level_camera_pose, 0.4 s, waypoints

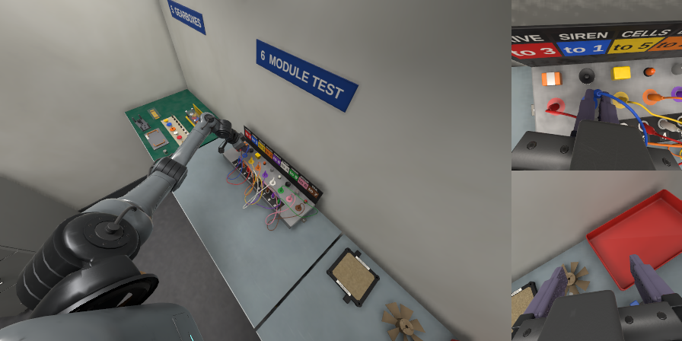R 501 579 -218, 71 67 20, 27 0 -96, 94. L -53 708 642, 44 87 20, 42 0 -91, 11. Base. Head 50 55. Camera 803, 0 82 58, 100 0 0
R625645195571567520527500404094 L487677411544587520542500409011 B500500500 E500500

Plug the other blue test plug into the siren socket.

R625645196 L482681410544587520542500409000
